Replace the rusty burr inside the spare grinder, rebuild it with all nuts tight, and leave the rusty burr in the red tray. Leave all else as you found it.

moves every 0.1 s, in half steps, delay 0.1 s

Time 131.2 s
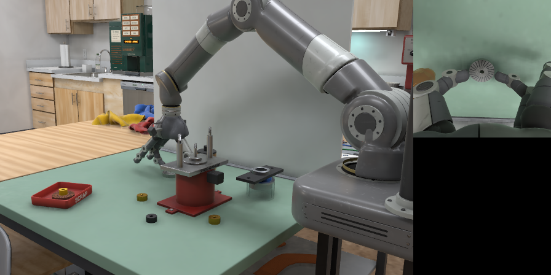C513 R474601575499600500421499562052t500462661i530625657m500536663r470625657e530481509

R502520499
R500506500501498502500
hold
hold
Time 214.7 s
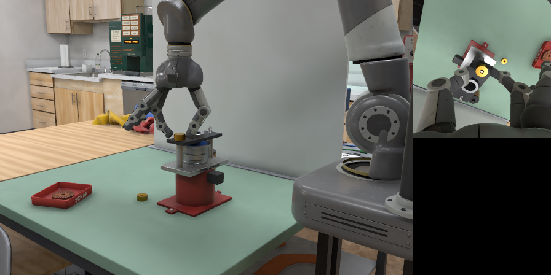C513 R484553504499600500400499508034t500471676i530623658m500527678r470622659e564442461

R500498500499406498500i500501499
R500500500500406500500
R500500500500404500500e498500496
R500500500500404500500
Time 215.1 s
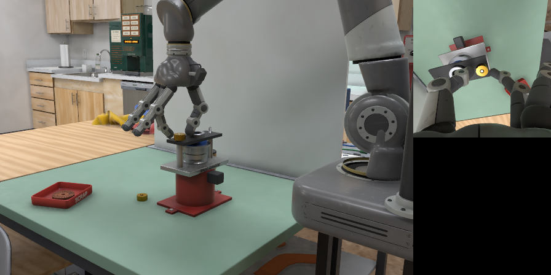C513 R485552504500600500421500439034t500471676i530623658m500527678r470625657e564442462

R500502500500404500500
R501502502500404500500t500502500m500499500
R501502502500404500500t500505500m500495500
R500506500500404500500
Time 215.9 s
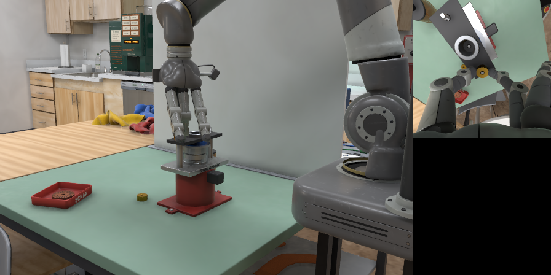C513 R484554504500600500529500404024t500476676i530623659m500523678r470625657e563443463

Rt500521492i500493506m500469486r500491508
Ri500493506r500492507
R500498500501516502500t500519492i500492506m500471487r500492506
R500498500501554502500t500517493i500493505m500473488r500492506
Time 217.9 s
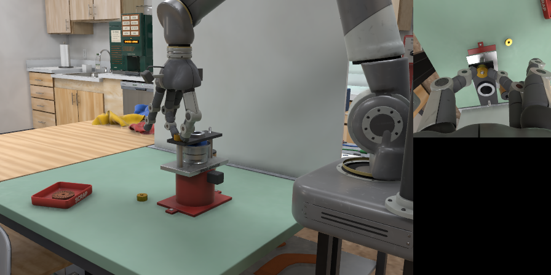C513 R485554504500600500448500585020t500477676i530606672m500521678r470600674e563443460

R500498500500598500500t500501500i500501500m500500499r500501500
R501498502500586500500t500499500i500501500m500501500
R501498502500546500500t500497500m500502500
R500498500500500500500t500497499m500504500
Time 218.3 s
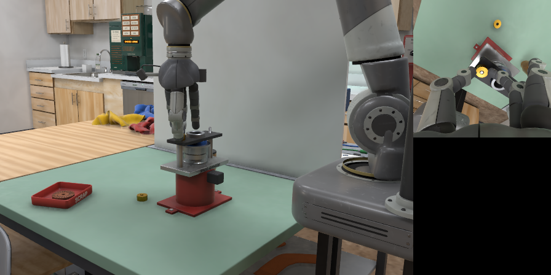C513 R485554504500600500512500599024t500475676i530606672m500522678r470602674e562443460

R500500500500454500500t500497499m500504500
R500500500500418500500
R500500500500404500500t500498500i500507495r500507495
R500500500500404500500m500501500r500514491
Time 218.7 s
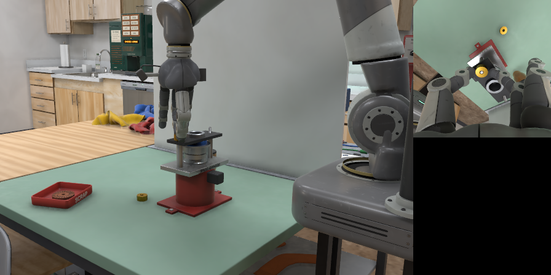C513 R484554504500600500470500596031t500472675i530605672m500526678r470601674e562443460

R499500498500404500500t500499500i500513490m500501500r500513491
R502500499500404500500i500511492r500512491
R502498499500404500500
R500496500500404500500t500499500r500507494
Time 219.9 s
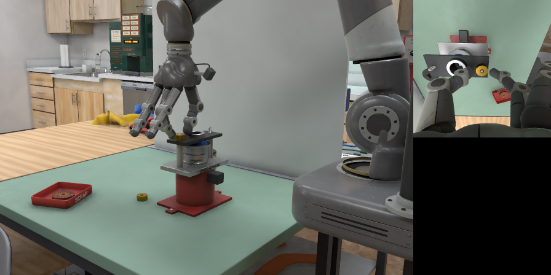C513 R484552504500600500442500419033t500470676i530623658m500527678r470617663e563442462

R500502500500404500500t500504500m500496500r500506494
R500506500500404500500
R500510500500410500500t500504500m500496500
R500506500500442500500t500504500m500496500
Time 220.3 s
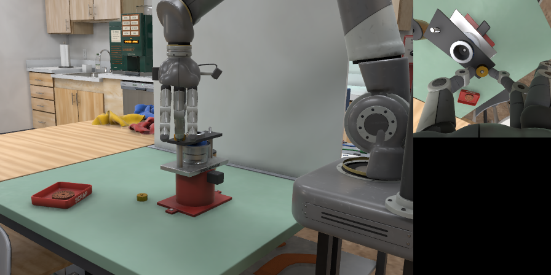C513 R485553504500600500512500401028t500473675i530620661m500524678r470620661e564442462

Rt500499500m500499500
R500500500501498502500t500508497i500503498m500485495r500503497
Rt500519492i500499501m500470486r500500499
R500500500500500500500t500527488i500495504m500459478r500496503
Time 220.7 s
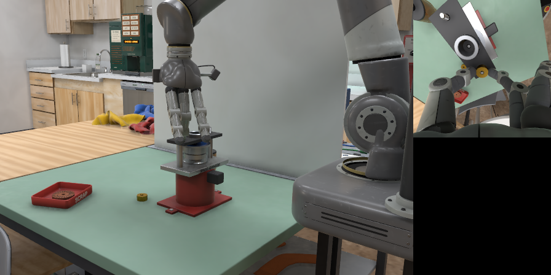C513 R485554504500600500529500404023t500475675i530621660m500522678r470619662e564442463

R499498503i500492506m500461479r500495504
Rt500527488i500492506m500460479r500496503
R501498502500504500500t500525489i500492506m500461480r500497502
R500496500500538500500i500492505
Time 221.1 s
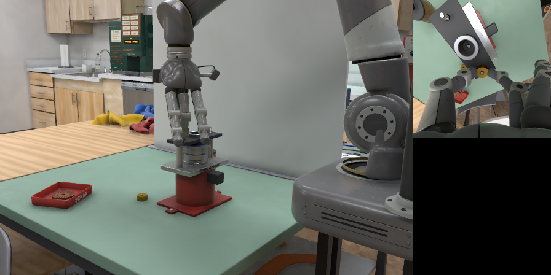C513 R484554504500600500528500404021t500477674i530613666m500521677r470610669e563443463

R500496500500576500500i500493505m500462480r500499501
R501496502500594500500
R501496502502596499500t500523490i500496502m500463481
R500496500502596499500i500501499
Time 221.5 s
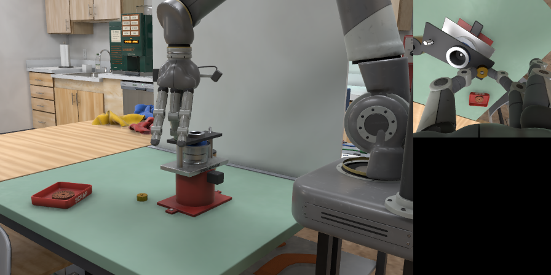C513 R485554504500600499472500404020t500477674i530607671m500521677r470608671e563443463

R500496500501598502500i500501499
R501496502501598502500i500498501
R501496502500596500500
R500496500500596500500
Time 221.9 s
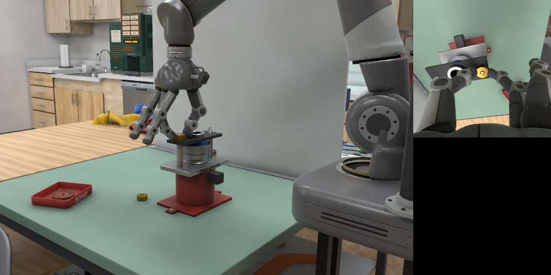C513 R485554504500600500414500449020t500477674i530605672m500521677r470608670e563442462

R500496500500596500500i500497502m500464482
R500496500500596500500
R501496502500598500500
R500496500500598500500i500500499
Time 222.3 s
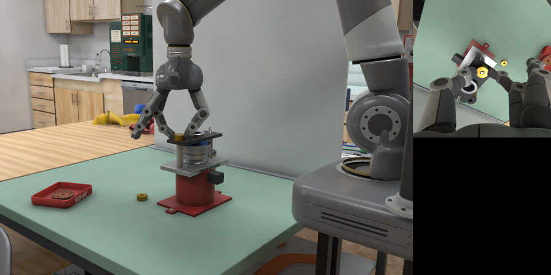C513 R485554504500600500402500520020t500477674i530601674m500521677r470608670e563443461

R500496500500596500500i500501499
R501496502500596500500i500500499
R500496500500596500500i500497501
R501496502500596500500t500516494i500497501m500474489
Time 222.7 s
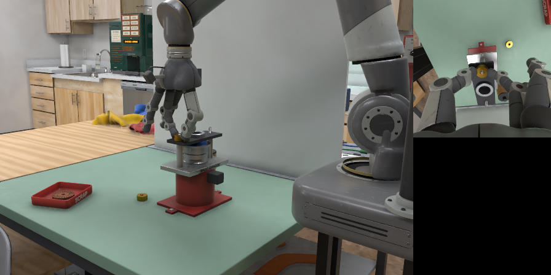C513 R485554504500600500442500582020t500477675i530601674m500521677r470608670e562443461

R501496502500596500500t500505499i500501500m500492498
R500496500500596500500t500499500m500501500
R500496500500566500500t500498500m500502500
R500498500500520500500t500497499m500503499
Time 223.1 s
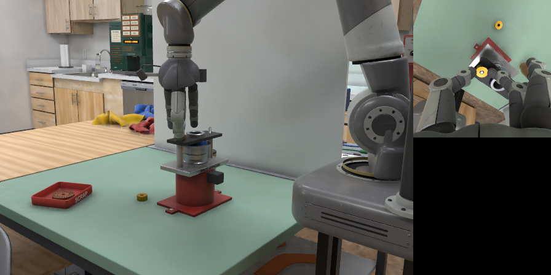C513 R484554504500600500509500600024t500475675i530601674m500522678r470608670e562443460

R500500500500470500500
R500500500500430500500m500502500
R500500500500408500500i500510494m500503501r500507495
R502500499500404500500t500499501i500513491r500509493
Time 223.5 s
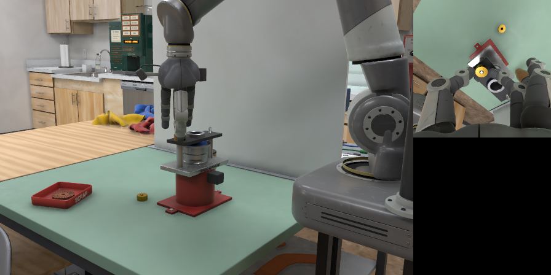C513 R484554504500600500478500598028t500473675i530601674m500524677r470608670e562443460

R503500501500404500500t500499501i500514491
R500500500500404500500t500498501i500513490m500502500r500508493
R500500500500404500500i500510492r500508493
R500498500500404500500i500506495r500507494
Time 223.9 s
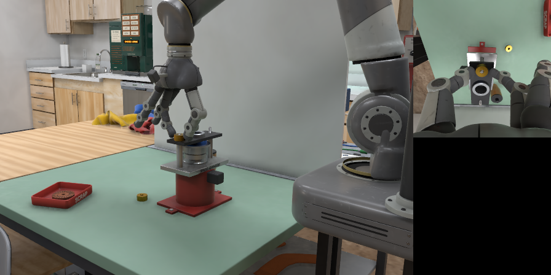C513 R484554504500600500418500557032t500472675i530618662m500527678r470618662e563442461

R500494500500404500500i500505496r500505496
R500492500500404500500i500505496
R500496500500404500500i500503497
R500498500500404500500i500502498
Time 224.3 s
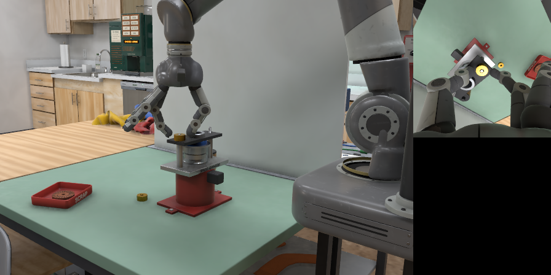C513 R484552504500600500401500487033t500471675i530623659m500527678r470625657e564442461

R500500500502404499500i500503497e497500495
R501500502502406499500
R502502499500406500500t500504500i500503497m500496500
R501506502500404500500
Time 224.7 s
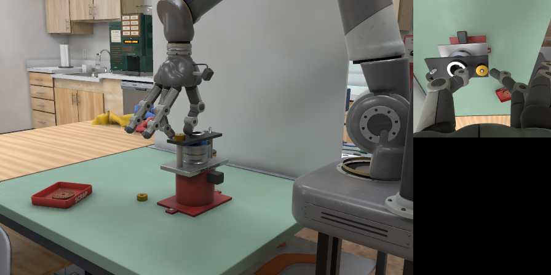C513 R484552504500600500436500423033t500471675i530622660m500527678r470625657e564442461

R500508500500408500500
R499506498500442500500t500504500m500496500
R500502500500480500500
Rt500503499m500495499
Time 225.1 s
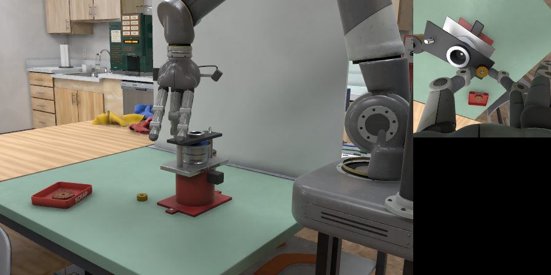C513 R484554504500600500484500401025t500475675i530621660m500523678r470625657e564442462

Rt500513495i500501499m500479492r500496504
R500500500500506500500t500523490i500497503m500465483r500493506
R500500500500538500500t500523490i500493505m500465482r500493506
R501498502500576500500i500492506m500466483r500492506
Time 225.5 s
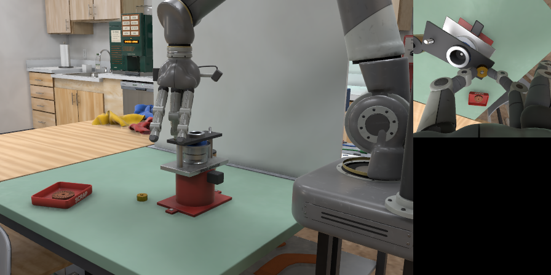C513 R485554504500600500479500402020t500478675i530618663m500520677r470620661e563442462

R500498500500594500500t500521491i500492506m500468484r500492506
R500498500500596500500t500520492i500492505m500468485r500492506
R500498500500596500500i500493504m500469486r500492505
R500498500500598500500t500519492i500496502m500470486r500492505
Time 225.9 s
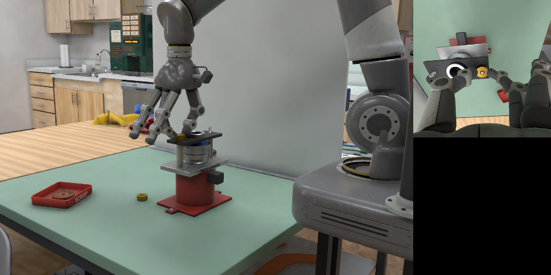C513 R485554504500600500421500439019t500478675i530608670m500520677r470611668e563442462

R500498500500598500500t500519493i500494503m500471487r500493504
R501498502500596500500i500493504r500493504
R501498502500596500500t500518493r500494503
R501498502500598500500i500495503m500472488r500495503
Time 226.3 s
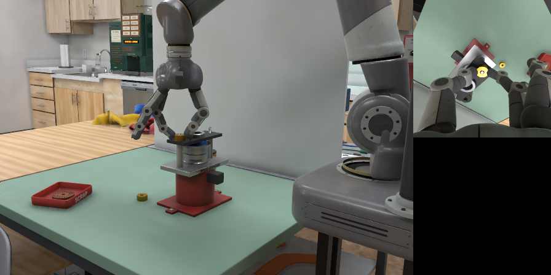C513 R485554504500600500400500509020t500478675i530601674m500521677r470602673e563443461

R500498500501598502500
R500498500501596502500t500517493m500473488r500497501
R501498502500596500500t500517494m500474489r500499500
R499498503500598500500t500516494i500500499r500499500
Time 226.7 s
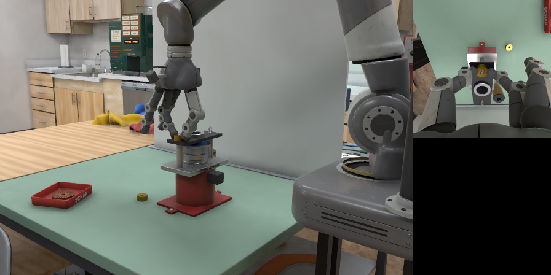C513 R485554504500600500433500574020t500478675i530597676m500521677r470598675e562442460

R501498502500598500500m500475489r500497501
R500498500501596502500
R500500500501586502500t500511496i500499501m500483494r500498501
R501498502500552500500t500503499i500499501m500495498r500501499
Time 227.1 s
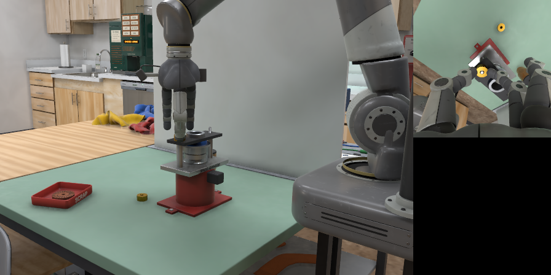C513 R484554504500600500500500600020t500477675i530597675m500520677r470595676e562443460

R500500500500518500500t500499500i500500501m500501500r500503499
Rt500498500m500502500
Rt500497500m500502500
Rt500497500i500499500m500503500
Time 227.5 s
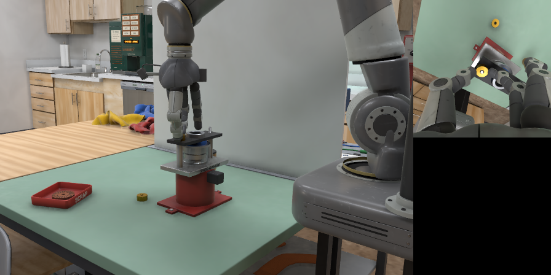C513 R485554504500600500515500599026t500474676i530598676m500523678r470598675e562442459

Rt500497500
Ri500502499r500501499
Ri500515491m500502500r500513492
Rt500499500i500520487r500516490
Rt500499500i500520487r500516490
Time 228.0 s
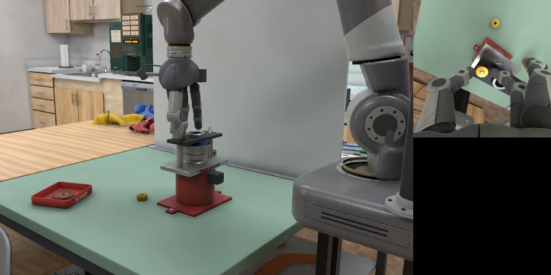C513 R485554504500600500515500599032t500472676i530604672m500526678r470604671e562442459

Ri500514490r500513491
Ri500509493r500511492
Ri500504496r500508493
Ri500505496r500505496
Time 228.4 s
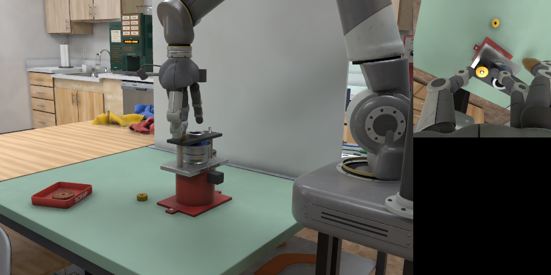C513 R485554504500600500515500599033t500471676i530621661m500527678r470622660e562442459

R499494503
R497472504
R489458506t500497500i500501499m500503500
R467476520500498500500
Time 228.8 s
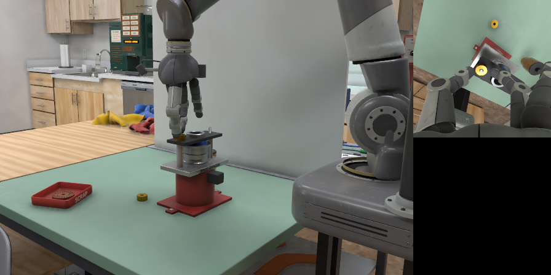C513 R484550505500600500515500599033t500471676i530625657m500527678r470625657e563442459

R441508534
R423546543499498498500e406532523
R422574546500496500500
R431594541501496502500
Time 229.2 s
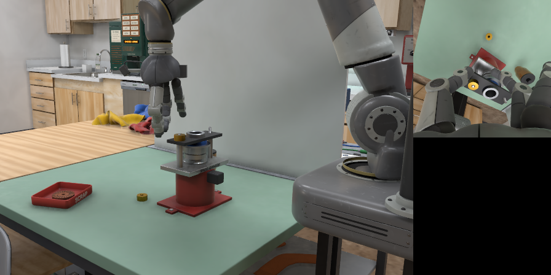C513 R471554512501600500513500599039t500468676i530624657m500530678r470625657e551446463

R444606535501496502500
R459614524501496502500
R473612517
R487588509502498504500
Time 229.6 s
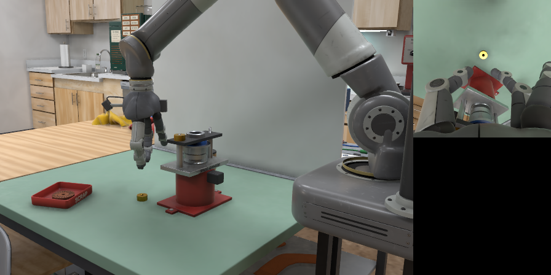C513 R459578519502600500510500599039t500468676i530624657m500530678r470625657e531458470

R496560505
R500530500
hold
hold
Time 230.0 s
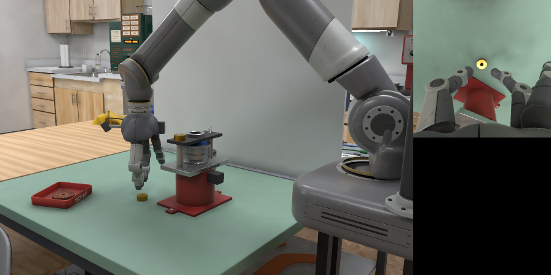C513 R458589520500600500510500600039t500468676i530624657m500530678r470625657e524464473

R500502500
R500522500
R499542498
R500548500500498500500
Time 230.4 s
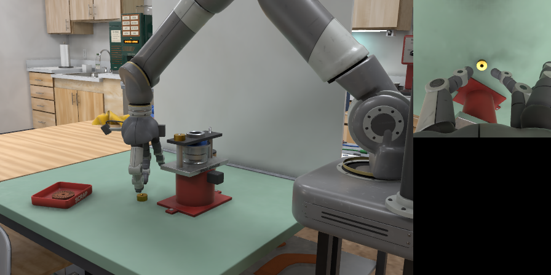C513 R458592520500600500510500600039t500468676i530624657m500530678r470625657e524464474

R502542499t500504500m500496500
R500524500t500505500m500495500
hold
Rt500505500m500495500
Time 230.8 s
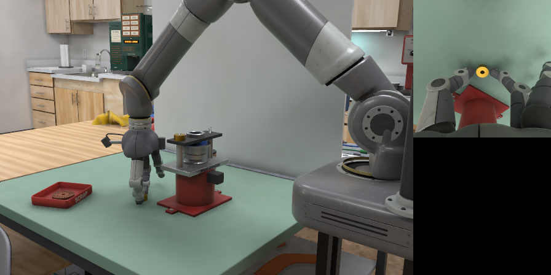C513 R458599520500600500509500600032t500471676i530624657m500526678r470625657e520468475

Rt500505500m500495500
Rt500505500m500495500
Rt500501500m500498500
Rt500504498i500497503m500493497r500498502
Rt500507497i500493506m500488495r500494505
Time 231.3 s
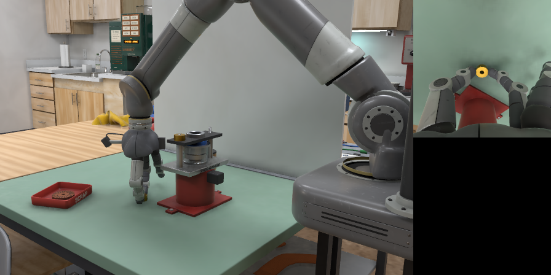C513 R458599520500600500509500600026t500474676i530624657m500523678r470625657e521468475

Rt500509497i500493506m500486495r500491508
Rt500510497i500492506r500492507
Ri500492506r500492506
Ri500492506r500492506
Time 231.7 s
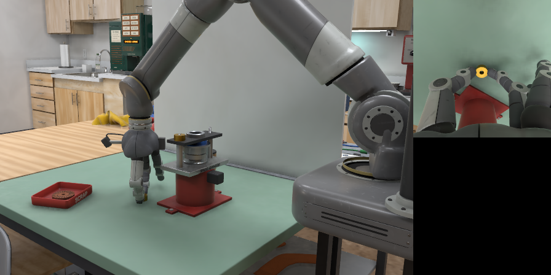C513 R458599520500600500509500600023t500475675i530616664m500521677r470616664e520468475

Ri500492505r500494504
Ri500492505
R500496500500498500500
R502472499500486500500i500493504r500502499
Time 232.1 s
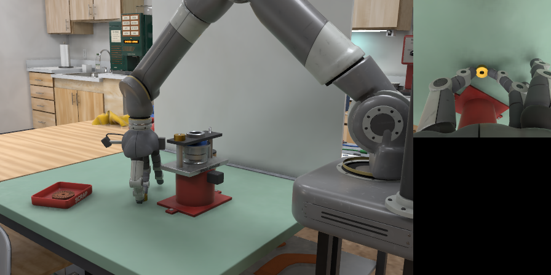C513 R458599520500600500509500600023t500475675i530606671m500521678r470605672e520468475

R503442501500470500500
R507414501500450500500
R513394502500434500500i500496502
R522386504499426498500
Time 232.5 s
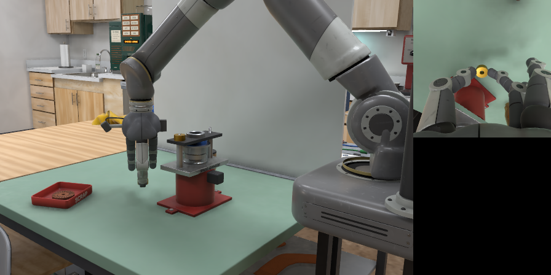C513 R459585520500600500479499598023t500475675i530601674m500522678r470607671e527462475

R531388506499424498500
R540392508499424498500
R552396508499424498500i500498501
R564402509499424498500
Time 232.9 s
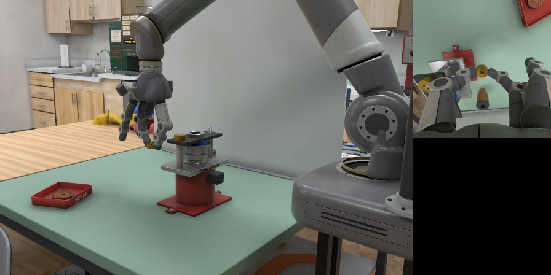C513 R467560521499600501429499570023t500475675i530598675m500522678r470607671e542452474

R575412512499424498500
R584426514499426498500
R592440515499428498500
R600460517499428498500
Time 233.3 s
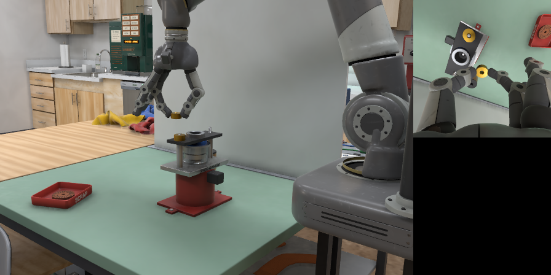C513 R484542524499600501402499520023t500475675i530597676m500522678r470607671e559444469

R601482519498430496500
R577508513498444496500
R545526508501460497500
R520522503501480497500
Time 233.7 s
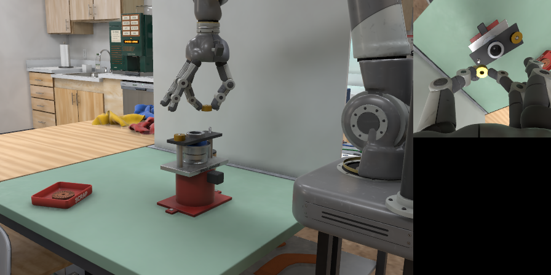C513 R502540527499600500404499473023t500475675i530597676m500522678r470607671e571441463

R507508501499494498500
hold
hold
R499524498
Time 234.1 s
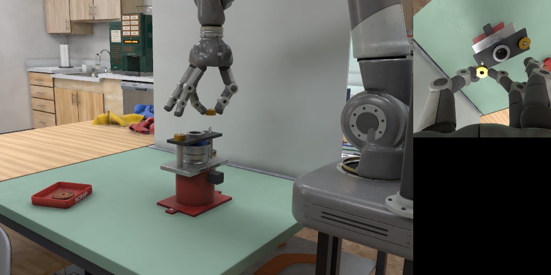C513 R504542527500600500406500467023t500475675i530597676m500522678r470607671e572441463

R499544498
R497544499
R498530501
R502526499
